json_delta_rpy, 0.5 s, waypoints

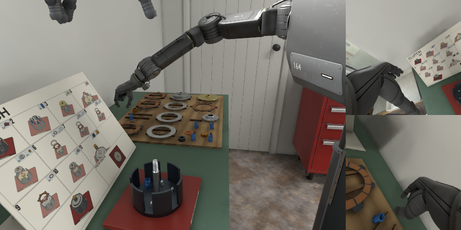R 652 -412 75, 17 -17 -97, 98 2 17, 14, tips 13 21 104, 13 57 105, 6 37 63, -8 34 55, -18 33 50. L 539 222 420, 0 0 -100, -100 0 0, 81, tips 13 10 103, 18 -89 104, 3 -90 105, -11 -90 102, -24 -88 86. Base. Camera 477 526 410, -4 -92 -38, -100 5 -3

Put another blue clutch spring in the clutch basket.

{"right": {"position": {"x": -30.9, "y": -0.8, "z": -0.4}, "rotation": {"roll": -0.2, "pitch": 0.1, "yaw": -8.6}, "thumb": {"thumb_x": 0.1, "thumb_y": -0.1, "thumb_z": 0.0}, "index": {"index_x": -0.1, "index_y": 0.1, "index_z": 0.0}, "middle": {"middle_x": 0.0, "middle_y": -0.3, "middle_z": 0.1}, "ring": {"ring_x": 0.0, "ring_y": -0.1, "ring_z": -0.1}, "little": {"little_x": -0.6, "little_y": 0.1, "little_z": -0.6}}, "left": {"position": {"x": -0.1, "y": 0.2, "z": 0.0}, "rotation": {"roll": 0.0, "pitch": -0.1, "yaw": 0.0}}, "base": {"forward": 0.1, "left": -0.1, "turn_left": 0.0}}
